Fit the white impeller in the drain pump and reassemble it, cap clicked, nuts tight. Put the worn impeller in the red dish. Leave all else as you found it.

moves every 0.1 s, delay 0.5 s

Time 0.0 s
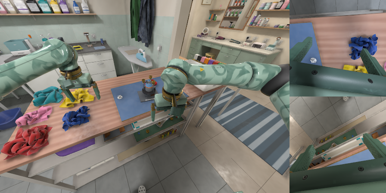C541 R521593314499600500401499486110e594538304 L425585335500600500401500485110e386544276 E492541

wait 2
B502499502
B505497505
R500500500 L500500500 B507496508
B509495510
B511494512
B513493514
B515492516
B518491518
B519490520
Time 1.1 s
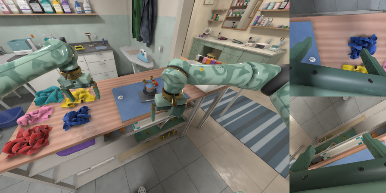C541 R521593314499600500401499486110e594538303 L425585335500600500401500485110e386544276 E492541

B520490522
B522489523
B524488525
B524488526
B525487526
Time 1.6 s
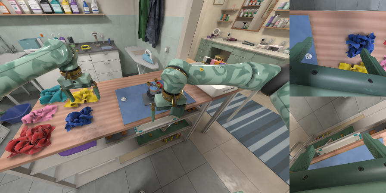C541 R521593314499600500401499486110e594538302 L425585335500600500401500485110e386544276 E492541

B526486527
B526487528
B527487529
B527486529
B527486529
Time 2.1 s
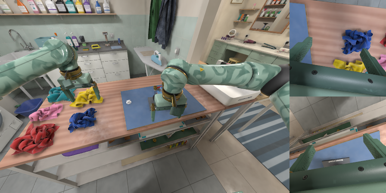C541 R521593314499600500401499486110e594538301 L425585335500600500401500485110e386544275 E492541

B527486528
B527487527
B526487527
B524487526
B524488526
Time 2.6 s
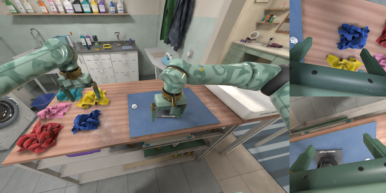C541 R521593314500600500401499486110e594538301 L425585335500600500401500485110e387544276 E492541

B523489524
B521489522
B519489521
B518490520
B517492518
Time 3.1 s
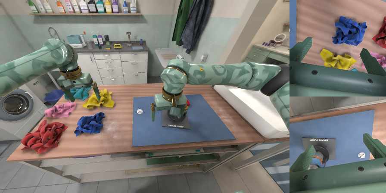C541 R521593314500600500401499486110e594538302 L425585335500600500401500485110e386544276 E492541

B515493515
B512493513
B510494511
B508496509
B506497506
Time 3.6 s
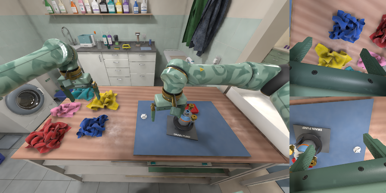C541 R521593314499600500401499486110e594538302 L424585335500600500401500485110e386544276 E492541

B504498504
hold
hold
hold
hold
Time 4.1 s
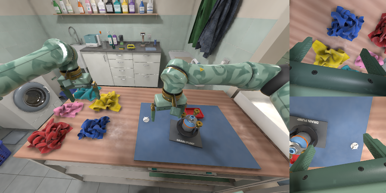C541 R521593314499600500401499486110e593538303 L424585335500600500401500485110e386544276 E492541

hold
hold
R502498501500503500500
R507496504500510499500
R515493509501520498500e510491494
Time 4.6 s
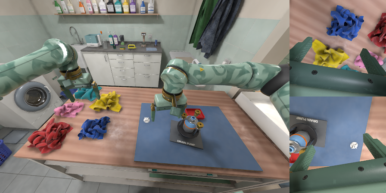C541 R521593314499600500401499486110e594538304 L425585335500600500401500485110e386544276 E492541

R523489513502531498500e515486490
R529485515502541498500e516486488
R533482516502547498500e519484486
R536480515502552498500e521483482
R538479514502555499500e522485480
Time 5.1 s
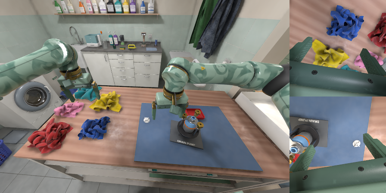C541 R523592315500600500400500496110e594538304 L425585335500600500401500485110e386544276 E492541

R538478511502555500500e521487479
R535479508502553501500e521489478
R531481506502549502500e518490479
R526484504501542502500e515493482
R520488501500533502500e511496486
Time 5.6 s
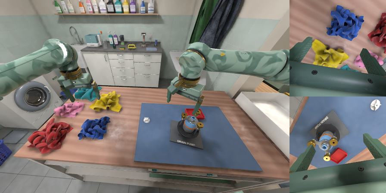C541 R541584324504600501431502573110e604530296 L425585335500600500401500485110e386544276 E492541

R513492500500523501500
R507495500500512500500
hold
hold
hold
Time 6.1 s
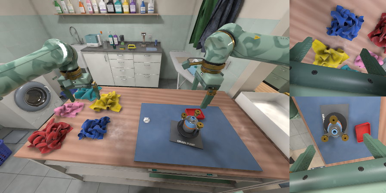C541 R558574328501600500514500599110e614525285 L425585335500600500401500485110e386544276 E492541

R500504500e501507501 L500503500e499497500
R500512500e502519503 L500511500e497497500
R500520500e502529505 L500520500e496503501
R500524501e503533505 L500525500e496509502
R500525500e503533505 L500525500e496511502
R500521499e502530504 L499521499e496510502
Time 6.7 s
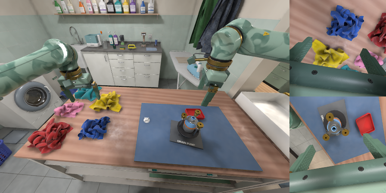C541 R560572328500600500530500595110e616524283 L425585335500600500401500485110e386544276 E492541

R500514499e502527504 L500514498e496509502
R500506498e501517502 Le498501500
hold
hold
hold
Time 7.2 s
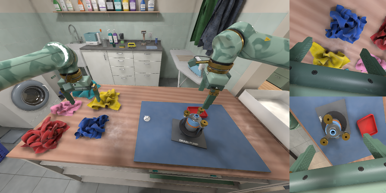C541 R561574325500600499530500596110e618530282 L425587332500600499401500485110e385537273 E492541

R500500500500500500500
E499500
E483503
R500500499 L500499499 E455507
E422512
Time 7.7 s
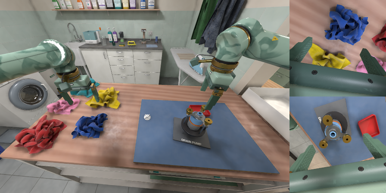C541 R561571323500600500529500596110e618531281 L425584330500600500401500485110e384533272 E492541

E401515
E400516
E420513
hold
hold
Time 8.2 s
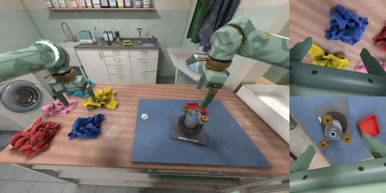C542 R555571327500600500523500597110e615531289 L419584325500600500402500478110e381532264 E488542

hold
hold
hold
hold
hold
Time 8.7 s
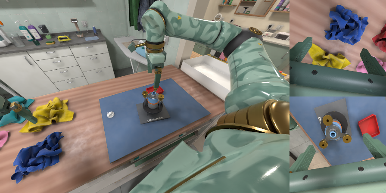C546 R505570342500600500478500598110e575529334 L383583281500600500422500438110e376531210 E462546

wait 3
R501501501500515500460
R502503502500530501460
R502504502500540501460
R503505502501545500468
R503505503501548500500
R503505503500549500500
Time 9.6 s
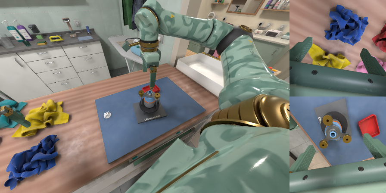C546 R502570342500600500478500598109e573529336 L382583278500600500423500436110e377531207 E460546

R503505503500549500500
R503505503500549500500
R503505503500549500500
R503505503501548500500
R503505503501549500500
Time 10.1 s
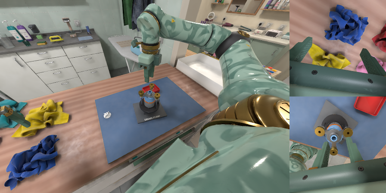C546 R503572344500600500556500583038e574533337 L382583278500600500423500436110e377531207 E460546

R502505503500549500500
R502505503500549501500
R503506503500549500500
R504505503500548500500
R503505503500549500500
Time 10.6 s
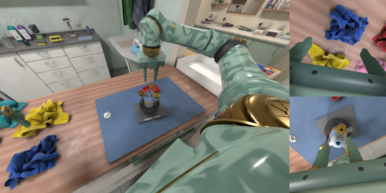C546 R505575346500600500600500506038e574537337 L382583278500600500423500436110e377531207 E460546

R503505503501549500500
R503505503501549500500
R503505503500549500500
R503505503500547501500
R502504502500539501500
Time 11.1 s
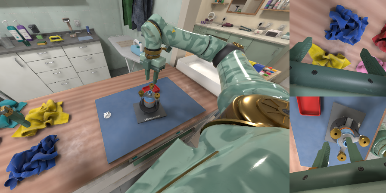C546 R506578348500600500566500424038e575541336 L382583278500600500423500436110e377531207 E460546

R502503501500530500500
R501501500500517500500
R500500500
hold
hold
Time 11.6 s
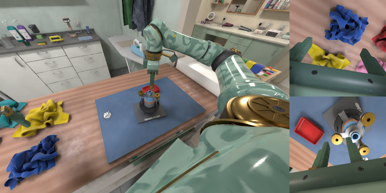C546 R507581350499600500482500402038e576546336 L382583278500600500423500436110e377531207 E460546

R500508499
R499516499
R499516500
R500511500
R500506500
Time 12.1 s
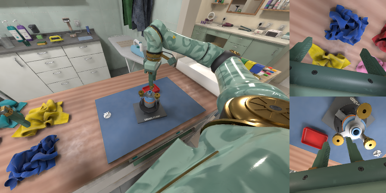C546 R508582350499600500462500408038e576547336 L382583278500600500423500436110e377531207 E460546

hold
hold
R501499499500500499462
hold
R500500500500500500500
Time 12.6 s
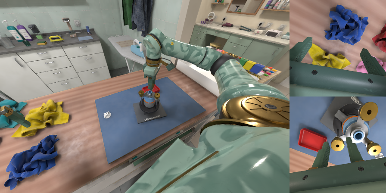C546 R507589350499600500462500408038e577550335 L382583278500600500423500436110e377531207 E460546

hold
R500500500500496500500
R500500500500477500500
R500500500500456500500
R500500500499447500500
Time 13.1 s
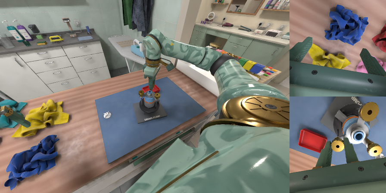C546 R507589350500600500462500408027e576550335 L382583278500600500423500436110e377531207 E460546

R500500499499445500500
R500500499499444500500
R500500499499445500500
R500500499499445499500
R500500499499445499500
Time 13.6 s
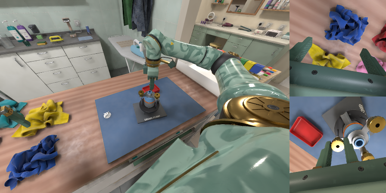C546 R507589350500600500505500400027e577549335 L382583278500600500423500436110e377531207 E460546

R500500499500445499500
R500500499500445499500
R500500499500445499500
R500500499500444499500e501491500
R501500499500444499500
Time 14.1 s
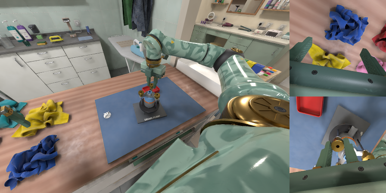C546 R507589350499600500588501453027e578546335 L382583278500600500423500436110e377531207 E460546

R501500499500444499500
R501500499500445499500
R501500499500445499500
R501500499501445499500
R501500499501444499500
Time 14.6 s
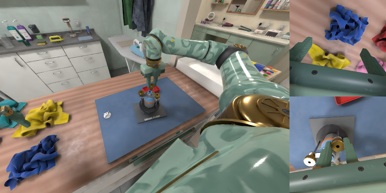C546 R507589350499600500585501553027e578542335 L382583278500600500423500436110e377531207 E460546

R501500499501444499500
R501500499500445500500
R501500500500445500500
R501500500500444500500
R501500500500445500500
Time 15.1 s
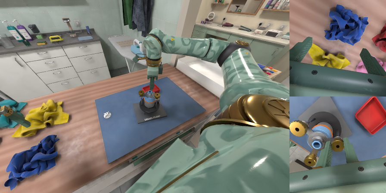C546 R507589350499600499498501600027e579540335 L382583278500600500423500436110e377531207 E460546

R501500500500445500500
R501500500500445500500
R501500500500448500500
R500500500500467500500
hold
